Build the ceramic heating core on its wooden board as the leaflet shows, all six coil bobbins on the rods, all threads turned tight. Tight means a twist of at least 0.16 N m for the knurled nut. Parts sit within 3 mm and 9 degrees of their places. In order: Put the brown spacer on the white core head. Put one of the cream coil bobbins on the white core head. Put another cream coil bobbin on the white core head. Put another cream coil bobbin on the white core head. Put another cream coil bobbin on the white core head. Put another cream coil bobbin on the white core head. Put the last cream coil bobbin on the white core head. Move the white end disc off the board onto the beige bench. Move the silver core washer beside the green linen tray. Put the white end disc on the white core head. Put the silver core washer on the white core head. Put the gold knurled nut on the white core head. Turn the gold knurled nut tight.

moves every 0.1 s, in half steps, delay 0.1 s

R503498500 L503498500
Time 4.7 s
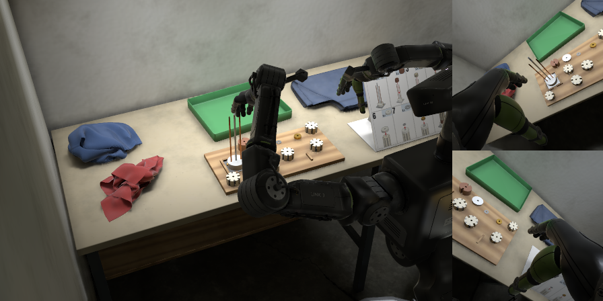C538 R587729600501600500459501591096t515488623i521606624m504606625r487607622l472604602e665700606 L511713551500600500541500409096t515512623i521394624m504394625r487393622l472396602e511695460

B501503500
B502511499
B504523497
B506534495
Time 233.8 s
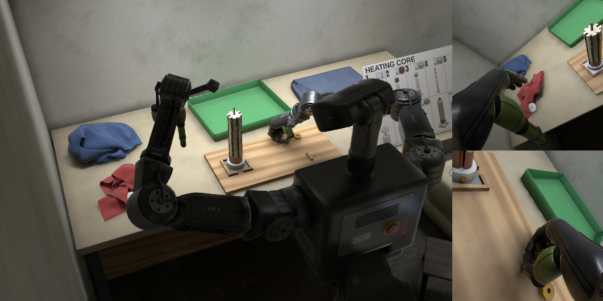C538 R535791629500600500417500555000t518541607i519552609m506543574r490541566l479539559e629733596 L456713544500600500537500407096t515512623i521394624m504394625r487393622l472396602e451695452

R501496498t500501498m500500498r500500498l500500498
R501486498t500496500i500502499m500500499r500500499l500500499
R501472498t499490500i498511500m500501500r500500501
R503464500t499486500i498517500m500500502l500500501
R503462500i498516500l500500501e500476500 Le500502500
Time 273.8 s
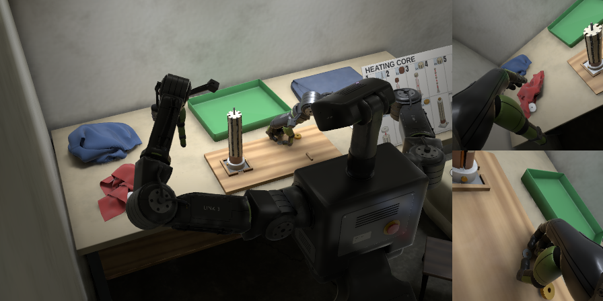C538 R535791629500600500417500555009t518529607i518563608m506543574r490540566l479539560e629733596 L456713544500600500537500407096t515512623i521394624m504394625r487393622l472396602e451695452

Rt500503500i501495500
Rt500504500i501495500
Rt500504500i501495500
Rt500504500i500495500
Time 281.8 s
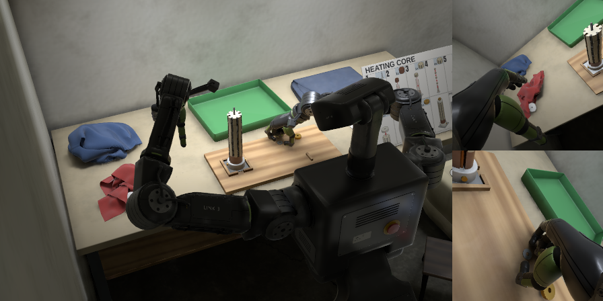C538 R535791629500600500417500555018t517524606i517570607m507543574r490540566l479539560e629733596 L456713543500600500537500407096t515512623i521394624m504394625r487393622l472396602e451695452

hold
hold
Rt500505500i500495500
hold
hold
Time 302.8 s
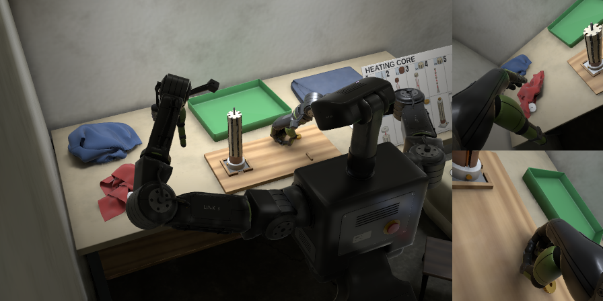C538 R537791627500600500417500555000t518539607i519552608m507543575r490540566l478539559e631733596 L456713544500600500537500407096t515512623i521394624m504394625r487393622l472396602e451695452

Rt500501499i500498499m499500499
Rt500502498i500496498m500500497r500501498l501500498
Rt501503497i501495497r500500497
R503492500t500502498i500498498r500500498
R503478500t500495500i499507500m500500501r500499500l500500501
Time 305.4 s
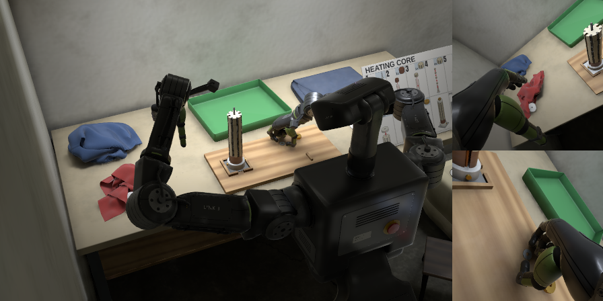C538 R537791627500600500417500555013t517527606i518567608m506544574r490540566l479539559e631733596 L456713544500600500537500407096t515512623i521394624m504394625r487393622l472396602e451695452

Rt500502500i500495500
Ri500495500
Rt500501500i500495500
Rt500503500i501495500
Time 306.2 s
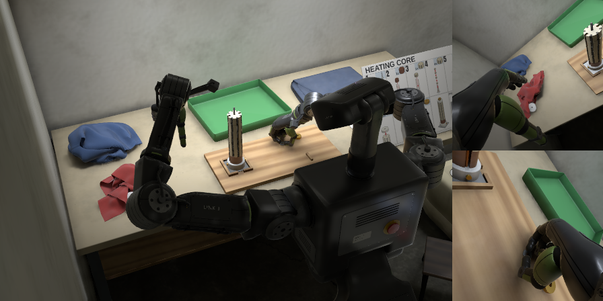C538 R537791627500600500417500555002t518533606i519557608m506543574r490540566l479539559e631733596 L456713544500600500537500407096t515512623i521394624m504394625r487393622l472396602e451695452

Rt500503500i500495500
Rt500503500
Rt500501499i500498499
Rt500503500i500498499
Rt500504500
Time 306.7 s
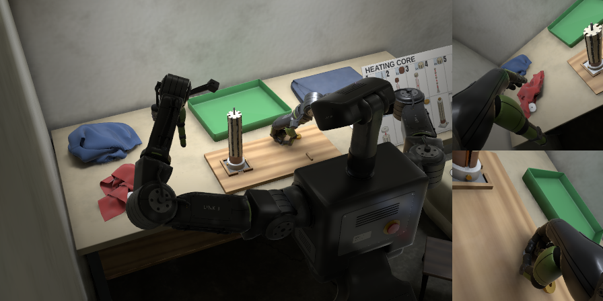C538 R537791627500600500417500555000t518537606i519552608m506543574r490540566l479539559e631733596 L456713544500600500537500407096t515512623i521394624m504394625r487393622l472396602e451695452

Ri500499500
Rt500504500
Rt500501499i500498499
R503496500t500501498i500497498m500500499r500500499l500500499
R503486500t500497500i500502499
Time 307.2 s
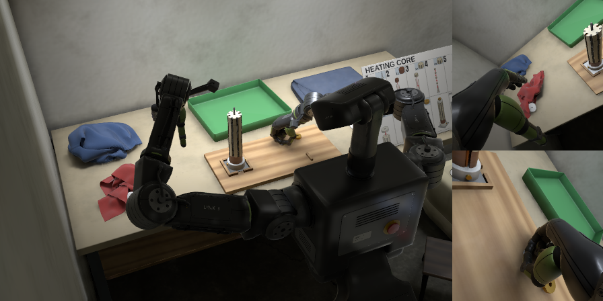C538 R537791627500600500417500555000t517540606i519552608m506543573r490540565l479539559e631733596 L456713544500600500537500407096t515512623i521394624m504394625r487393622l472396602e451695452

R503472500t500490500i499511500m500500501r499500500l501500500
R501464498t499486500i498517500r500500501l500500501
R502462497t500487500i498515500
R504464498t500492501r500500501
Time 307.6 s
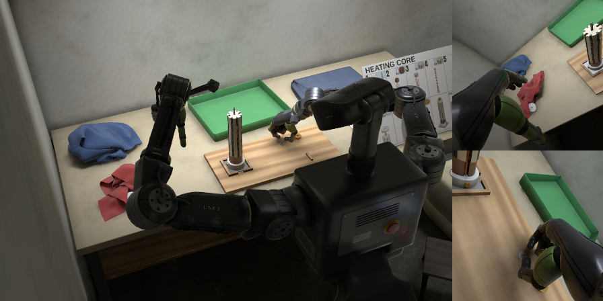C538 R537786627500600500417500555010t517529606i518564608m506543574r490540566l479539559e632731596 L456713544500600500537500407096t515512623i521394624m504394625r487393622l472396602e451695452

R503468500t500496500
R501480498i500501500
hold
hold
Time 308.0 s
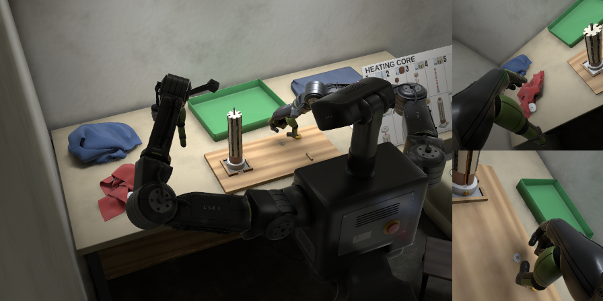C538 R537780627500600500417500555018t517523606i517570607m506543574r490540566l478539560e632728596 L456713544500600500537500407096t515512623i521394624m504394625r487393622l472396602e451695452

hold
R503514500e497500500
R503532500
R503540500
R503538500
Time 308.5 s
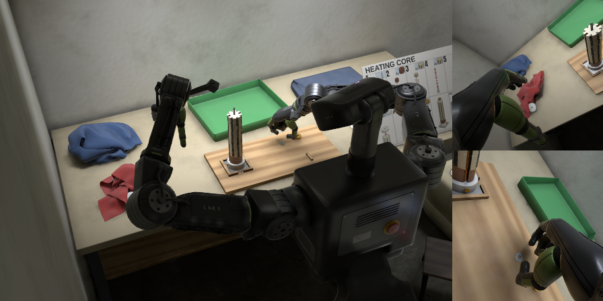C538 R537785627500600500417500555018t517523606i517570607m506543574r490540566l478539560e631730596 L456713543500600500537500407096t515512623i521394624m504394625r487393622l472396602e451695452

R503530500
R503518500
R503508500
hold
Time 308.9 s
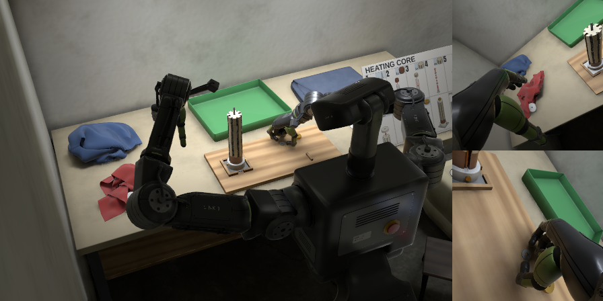C538 R537791627500600500417500555018t517523606i517570607m506543574r490540566l478539560e631733596 L456713544500600500537500407096t515512623i521394624m504394625r487393622l472396602e451695452

hold
Rt500505500i500495500
hold
hold
Ri501495500
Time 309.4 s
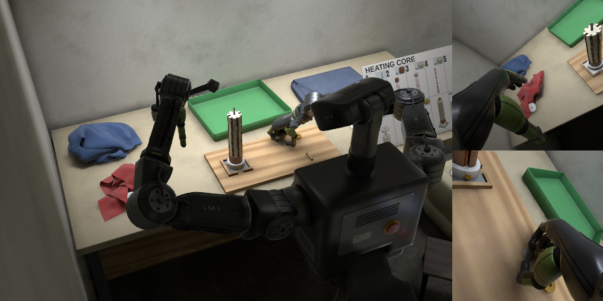C538 R537791627500600500417500555012t517527606i517566608m506543574r490540566l478539560e631733596 L456713544500600500537500407096t515512623i521394624m504394625r487393622l472396602e451695452

Rt501501500i501495500
Rt501502500i501495500
Rt500503500i500495500
Rt500504500i500495500
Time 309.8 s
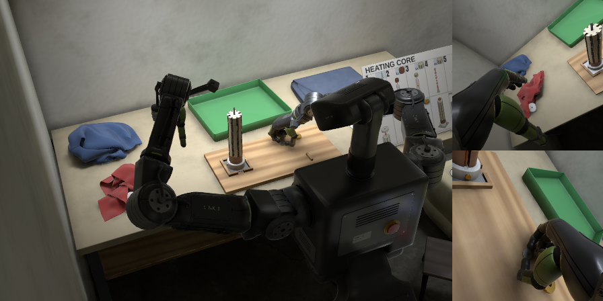C538 R537791627500600500417500555008t518529606i518561608m506543574r490540566l478539560e631733596 L456713544500600500537500407096t515512623i521394624m504394625r487393622l472396602e451695452

Rt500504500i500495500
Rt500504500i501495500
Rt500503500i501495500
Rt500503500i501495500
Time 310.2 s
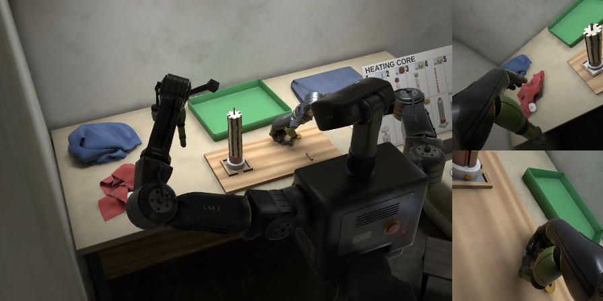C538 R537791627500600500417500555001t518534606i519556608m506543574r490540566l478539560e631733596 L456713544500600500537500407096t515512623i521394624m504394625r487393622l472396602e451695452

Rt500503500
Rt500501499i500498499m500500499r500500499
Rt500503498i500496497m500500497r500500497l501500497
Rt500503498i500496497
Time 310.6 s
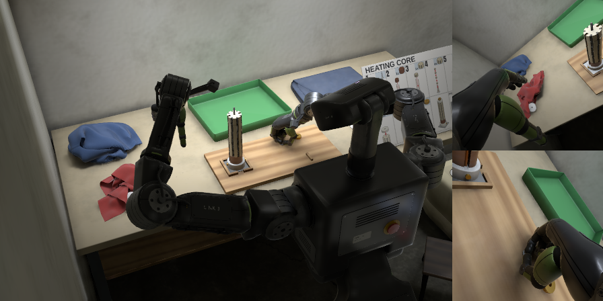C538 R537791627500600500417500555000t518537606i519551608m506543574r490540566l478539560e631733596 L456713544500600500537500407096t515512623i521394624m504394625r487393622l472396602e451695452

Rm500500497r500500497
Rt500501500i500499500m500500497r500500497l500500498
Rm500500497l500500498
R501496498
R501486498t500498501i499504501m501500500r500501500l501500500
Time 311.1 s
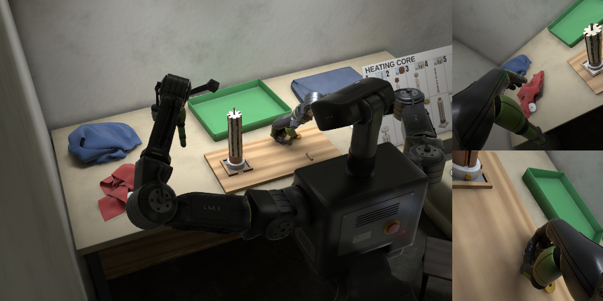C538 R537791627500600500417500555000t518538605i519550607m506543569r490540561l479539556e631733596 L456713544500600500537500407096t515512623i521394624m504394625r487393622l472396602e451695452

R501472498t500494499i498513501m500500502r500500502l500500502
R504464498t499489500i497519501m500499504l500500503
R504460498t499488501i498516500r500500502l500500504
R503462500m500500502r500500502l500500502
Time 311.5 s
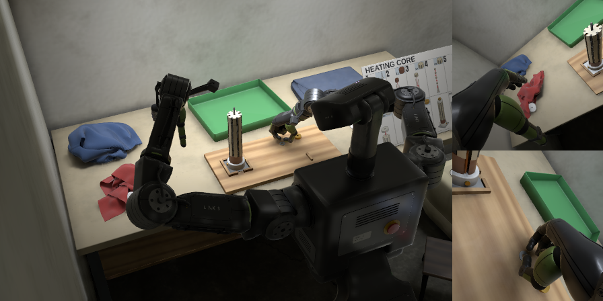C538 R537786627500600500417500555008t517530605i517564608m506543571r490540563l479539557e632730596 L456713544500600500537500407096t515512623i521394624m504394625r487393622l472396602e451695452

R503468500m500501502r500500502l500500502
R501482498m500501502r500500502
hold
hold
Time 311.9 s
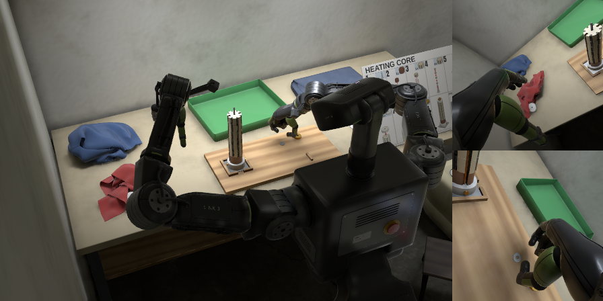C538 R537781627500600500417500555017t517524607i517570608m506543574r490540565l478539560e632728596 L456713544500600500537500407096t515512623i521394624m504394625r487393622l472396602e451695452

hold
R503514500e500500500
R503530500
R503540500
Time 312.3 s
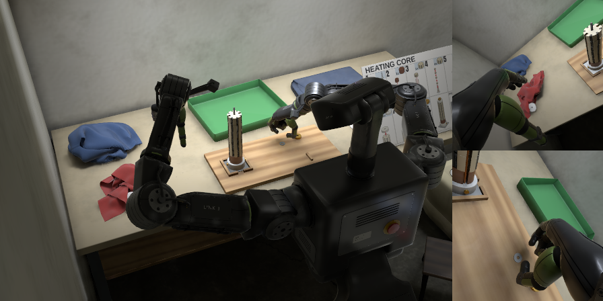C538 R537783627500600500417500555018t517524607i517570608m506543574r490540566l478539560e632728596 L456713543500600500537500407096t515512623i521394624m504394625r487393622l472396602e451695452

R502540497
R502530497
R501518498
hold
